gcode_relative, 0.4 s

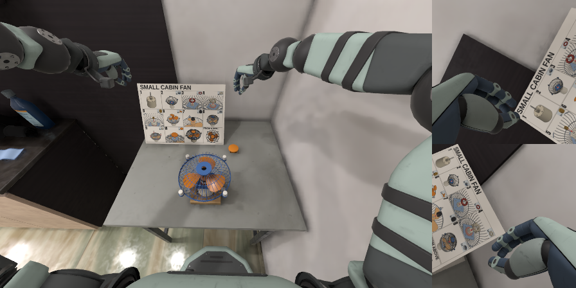R 630 -71 324, 20 14 -97, 85 46 24, 6, tips 12 30 104, 20 48 105, 6 48 105, -8 34 55. L 576 300 380, 41 9 -91, -90 22 -39, 5, tips 13 -31 105, 20 -49 106, 5 -48 106, -8 -34 55. Base. Camera 133 3 588, 66 1 -75, 2 -100 0

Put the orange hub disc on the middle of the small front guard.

T1 G91 G1 X17.8 Y-34.2 Z18.3 A-0.9 B-2.0 C-2.6 S6.1
T2 G91 G1 X-0.1 Y-0.3 Z0.2 A0.0 B0.0 C0.0 S5.6
